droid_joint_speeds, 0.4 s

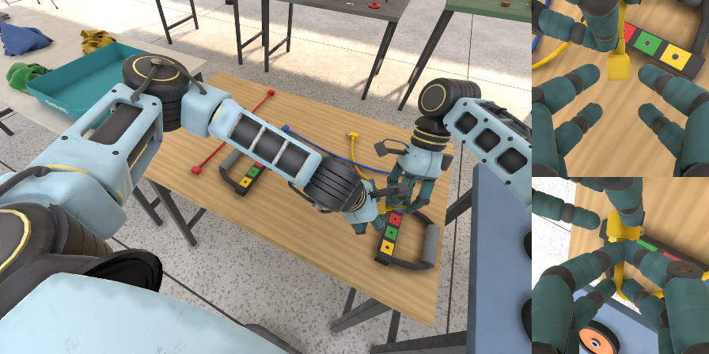R joints 84 5 -87 46 95 -109 24, 507 -73 141, -39 -10 -91, 86 31 -40, 0, tips 19 -2 130, 19 6 133, -19 8 133, -19 -11 133. L joints 90 31 -107 118 -137 54 -47, 471 -24 122, 51 -39 -77, -81 -52 -27, 28, tips 19 21 131, 19 -23 131, -19 -23 131, -19 24 131. Torso joints 715. Base. Camera 120 38 588, 53 31 -79, 51 -86 0

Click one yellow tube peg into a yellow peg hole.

[0.00, 0.00, 0.00, 0.00, 0.00, 0.00, 0.00, 1.00, 0.000, 0.000, 0.000, 0.000, 0.000, 0.000, 0.000, 0.000, 0.000, 0.000, 0.000, 0.000, -0.02, -0.03, 0.00, -0.04, -0.01, -0.02, -0.01, 0.87, 0.000, -0.016, 0.000, 0.000, 0.012, 0.000, 0.000, 0.012, 0.000, 0.000, -0.012, 0.000, 0.000, 0.000, 0.000, 0.000]
